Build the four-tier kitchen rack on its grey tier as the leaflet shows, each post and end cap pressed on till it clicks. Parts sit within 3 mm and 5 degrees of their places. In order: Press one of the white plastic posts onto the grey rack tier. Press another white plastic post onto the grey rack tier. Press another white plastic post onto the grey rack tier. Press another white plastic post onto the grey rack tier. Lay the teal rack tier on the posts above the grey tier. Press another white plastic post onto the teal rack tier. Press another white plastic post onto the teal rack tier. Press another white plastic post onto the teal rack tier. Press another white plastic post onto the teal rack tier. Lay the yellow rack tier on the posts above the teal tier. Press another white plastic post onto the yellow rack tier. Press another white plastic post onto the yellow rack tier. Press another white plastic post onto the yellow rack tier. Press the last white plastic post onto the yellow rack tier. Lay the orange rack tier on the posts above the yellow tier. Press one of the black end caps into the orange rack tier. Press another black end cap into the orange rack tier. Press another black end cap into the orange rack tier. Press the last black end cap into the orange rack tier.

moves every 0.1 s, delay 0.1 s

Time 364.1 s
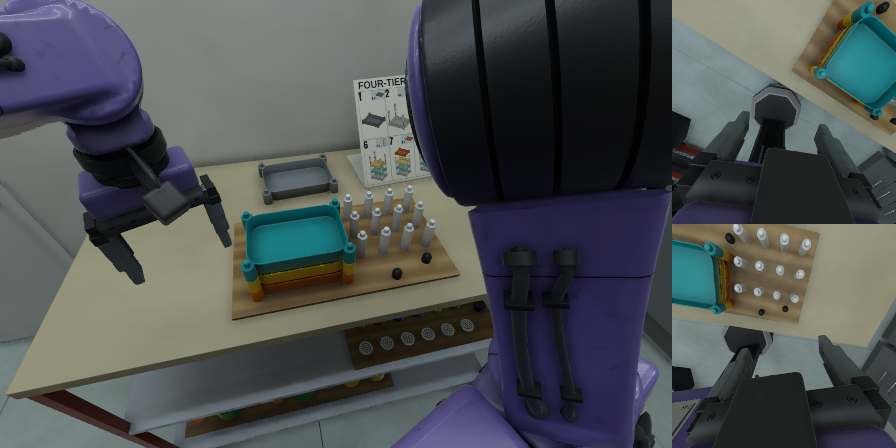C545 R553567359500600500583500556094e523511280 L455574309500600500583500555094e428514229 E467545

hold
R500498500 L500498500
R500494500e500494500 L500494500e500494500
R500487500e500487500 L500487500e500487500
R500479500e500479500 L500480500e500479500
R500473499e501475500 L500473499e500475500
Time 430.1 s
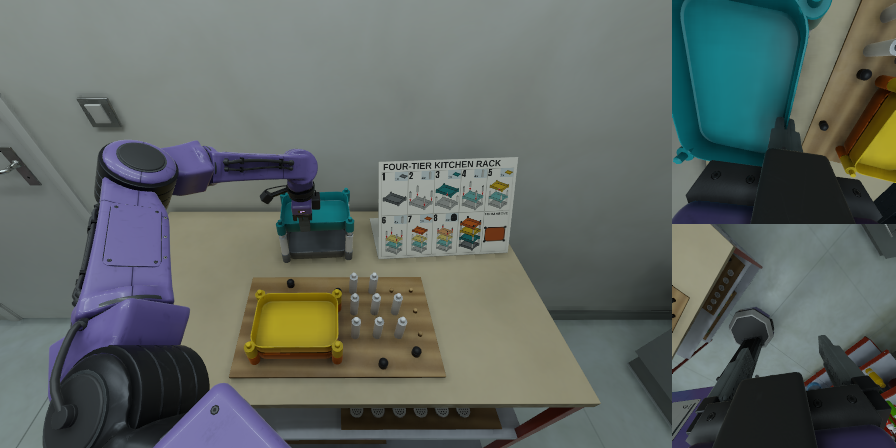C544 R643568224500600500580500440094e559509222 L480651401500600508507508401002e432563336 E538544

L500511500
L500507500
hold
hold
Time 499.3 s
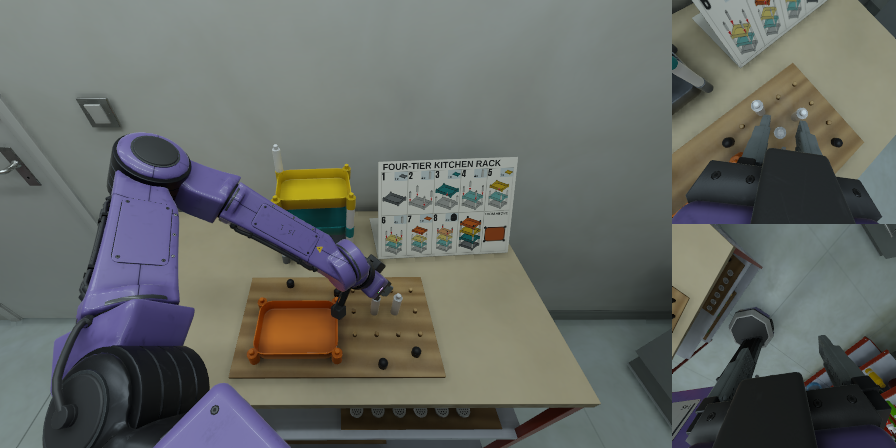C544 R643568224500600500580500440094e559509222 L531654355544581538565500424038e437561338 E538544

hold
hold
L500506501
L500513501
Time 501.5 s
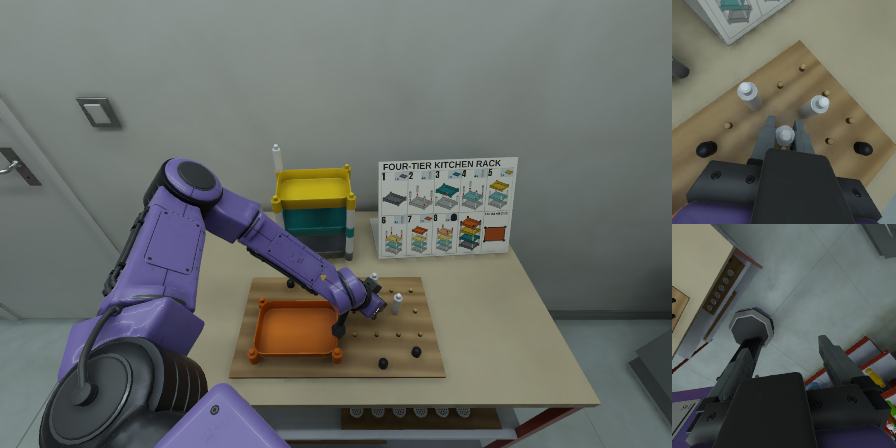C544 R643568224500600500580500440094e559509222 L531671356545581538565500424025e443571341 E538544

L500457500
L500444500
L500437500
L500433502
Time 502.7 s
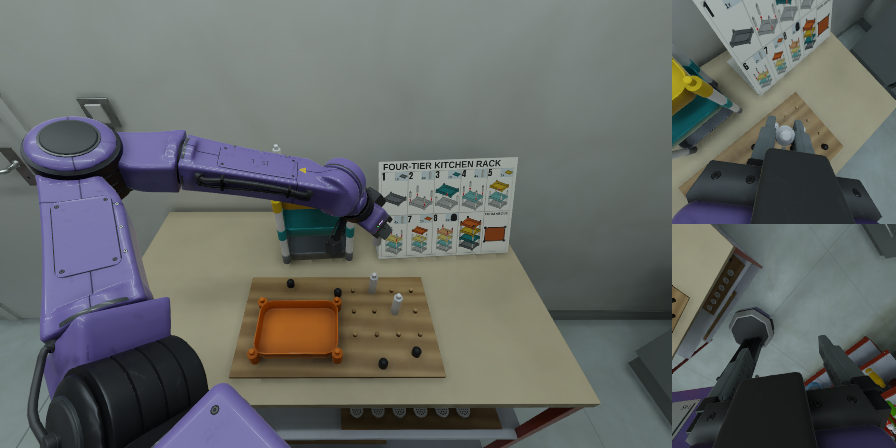C544 R643568225500600500580500440094e559509222 L527613372545581538565500424025e423551329 E538544

L487466558e503499501
L487472561e508499504
L487476563e512499506
L486478564e517499508
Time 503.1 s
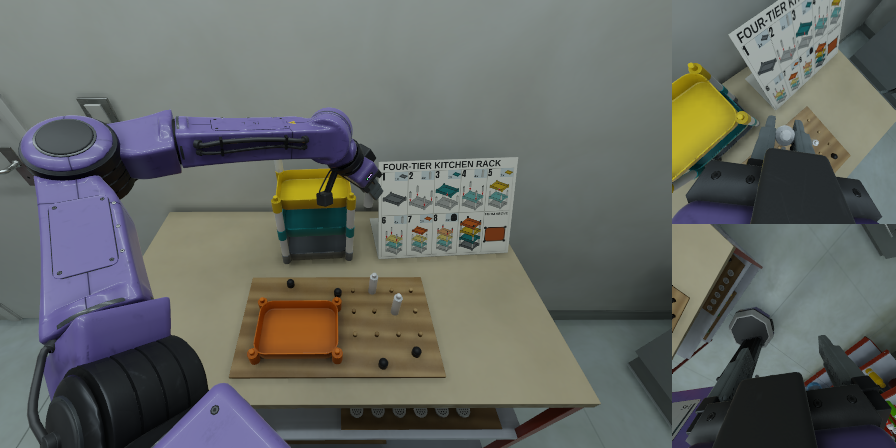C544 R643568225500600500580500440094e559509222 L522603392545581538565499424025e425550329 E538544

L486478564e521500510
L486480564
L486482565
L486487566
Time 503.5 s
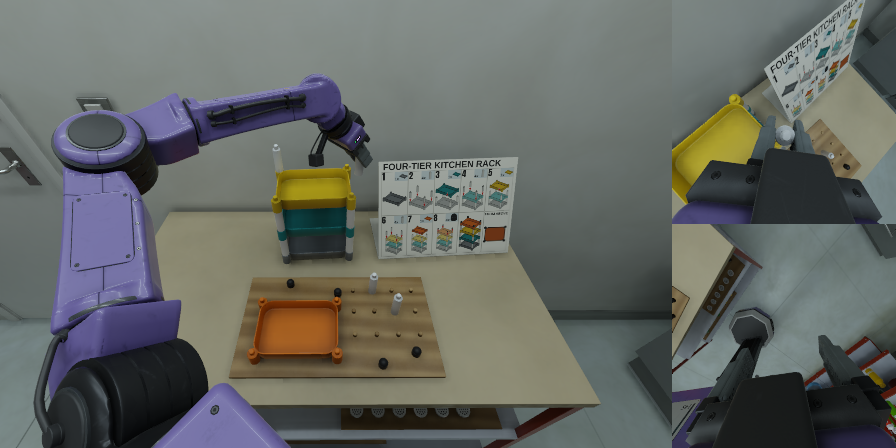C544 R643568225500600500580500440094e559509222 L517596413545581537565499424025e434550333 E538544

L486493565
L487508559
L489523549
L493530532
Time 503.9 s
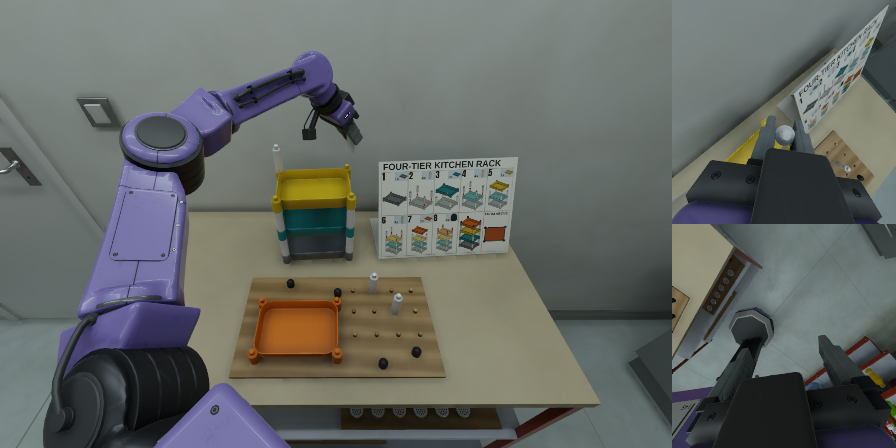C544 R643568225500600500580500440094e559509222 L513596433545581537565499424025e449556339 E538544

L496528516
L499517505
L499508500
hold
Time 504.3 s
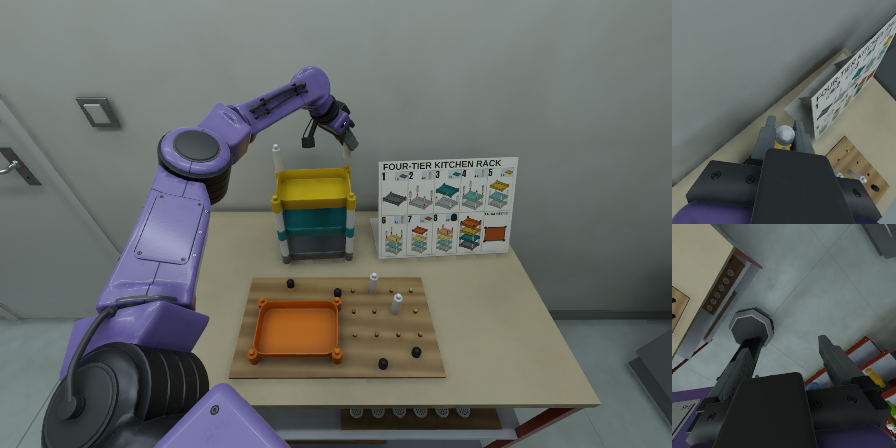C544 R643568224500600500580500440094e559509222 L512604438545581538565500424025e452560340 E538544

hold
L500501500
hold
hold
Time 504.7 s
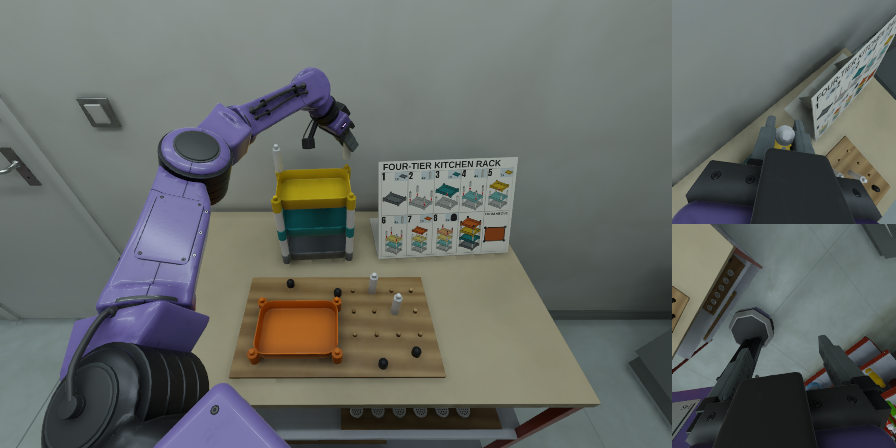C544 R643568224500600500580500440094e559509222 L512604437544581538565500424025e452560340 E538544

L500506500
L500512500
L500518500
L500518500
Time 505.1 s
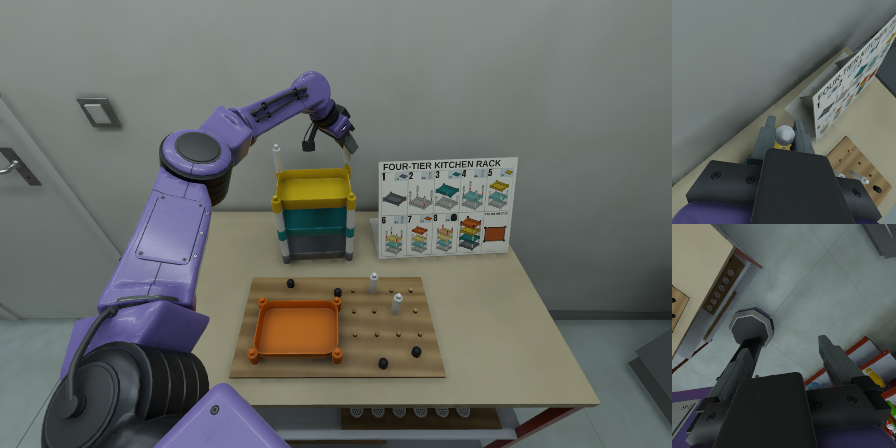C544 R643568225500600500580500440094e559509222 L512607438544581538565500424025e452561341 E538544

L500517500
L500516500
L501515501
L501513501
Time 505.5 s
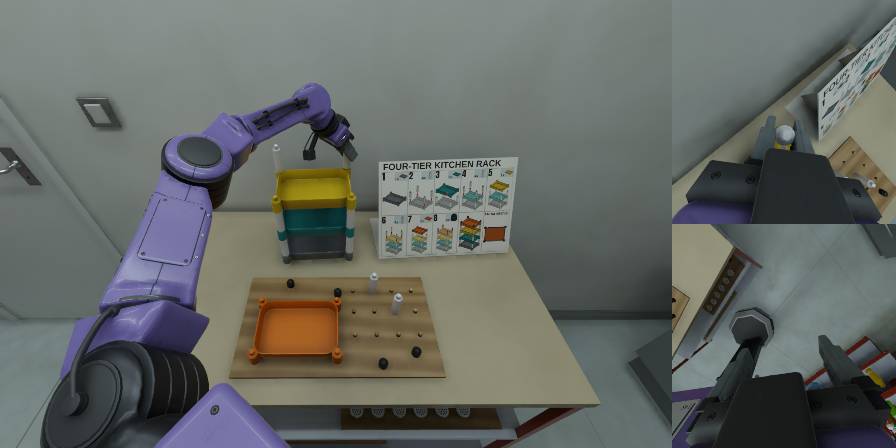C544 R643568225500600500580500440094e559509222 L512612438545581538565500424025e452563341 E538544

L501511501
hold
hold
hold
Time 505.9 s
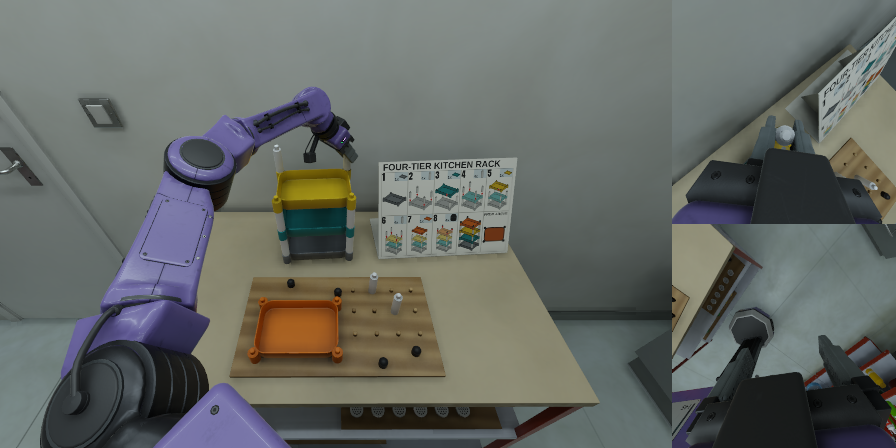C544 R643568225500600500580500440094e559509223 L512613439545580539566500425025e452563342 E538544

hold
L500504500
L499499499
L499498499
L500497499
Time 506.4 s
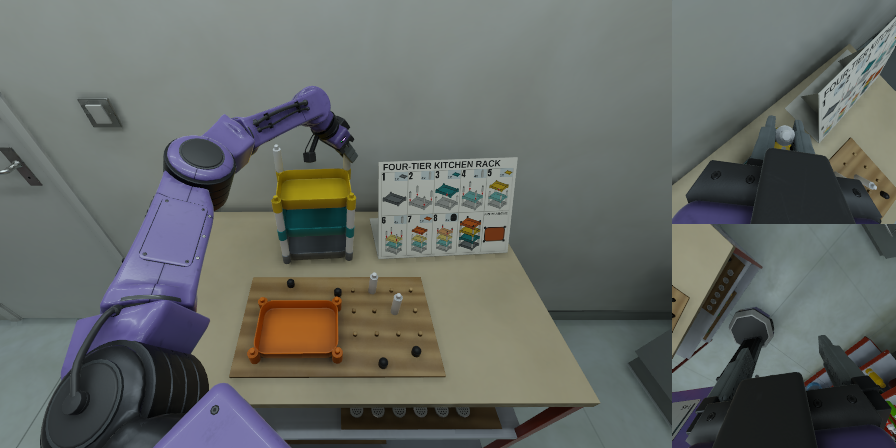C544 R643568225500600500580500440094e559509222 L512612438545581539566500424025e452562341 E538544

hold
L500497499
hold
hold
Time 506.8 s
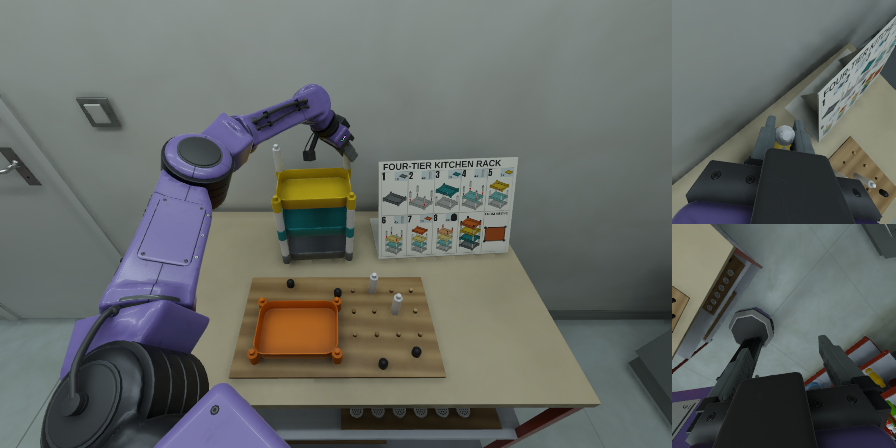C544 R643567225500600500580500440094e559509222 L512612438545581538565500424025e452562341 E538544

hold
L500502500
L500503500
hold
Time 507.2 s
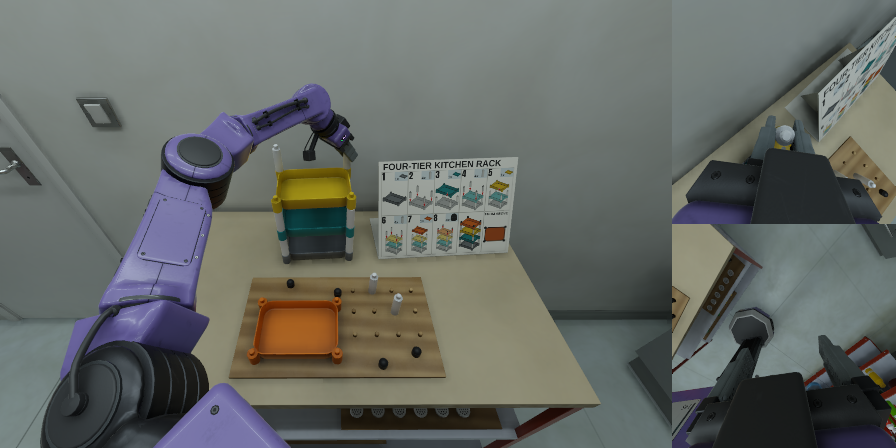C544 R643568224500600500580500440094e559509222 L512612438544581538565500424025e452562341 E538544

L500501500500500500513
hold
L500500500
hold
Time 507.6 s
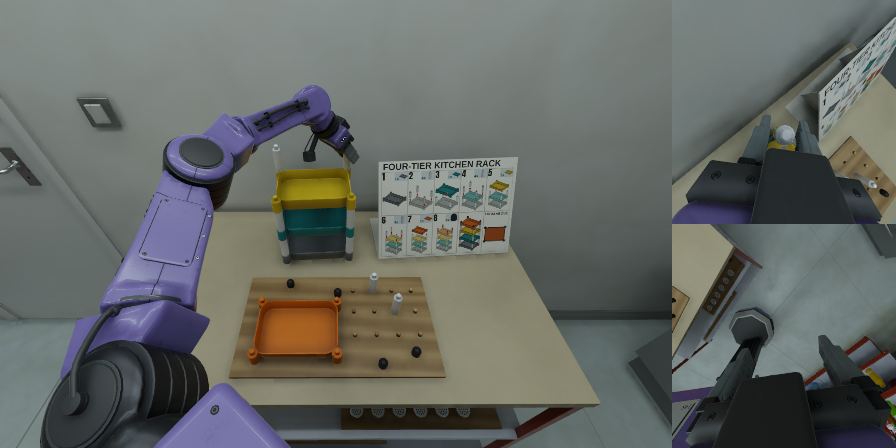C544 R643568224500600500580500440094e559509222 L512613438544581538565500424038e452563341 E538544

L500498499
L500491499
L500481500
L500464500e502491498
L501450498
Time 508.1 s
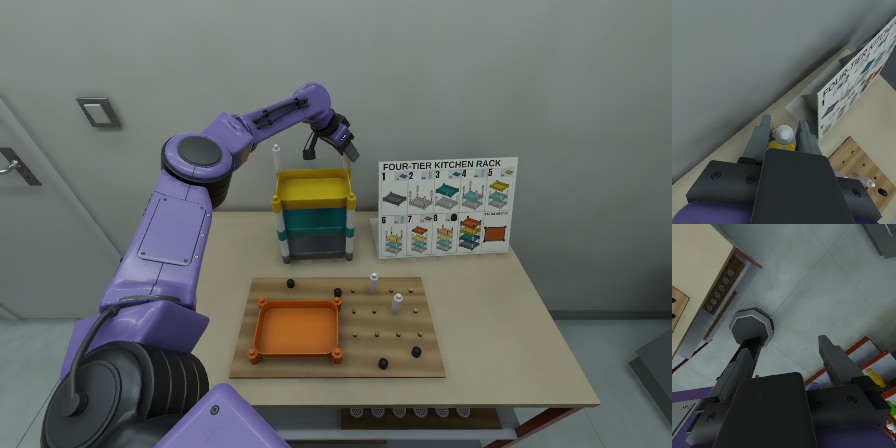C544 R643568224500600500580500440094e559509222 L512609438544581538566500424038e452561340 E538544

L503440491499500502500
L507442481497500504500
L512464465495500506500
L518490451494500507500
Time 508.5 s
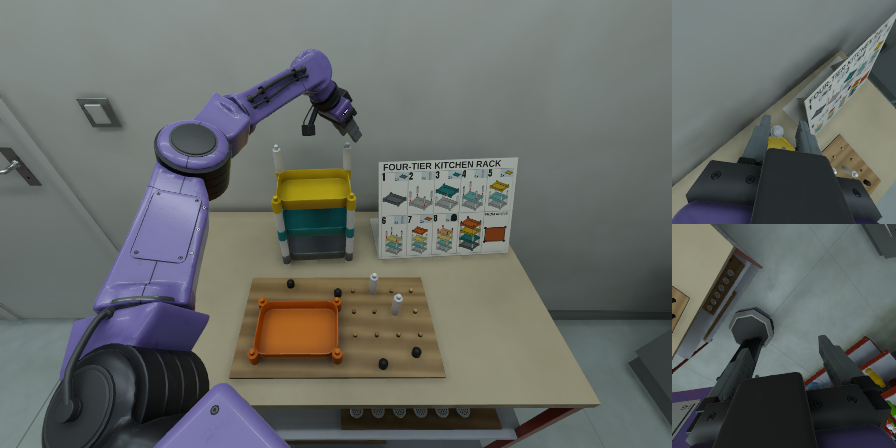C544 R643568225500600500580500440094e559509222 L513591434542583537566500424038e453553338 E538544

L520517444493500508500
L519532443493500508500e479490493
L518542445492500509500e488496496
L518546447492500509500
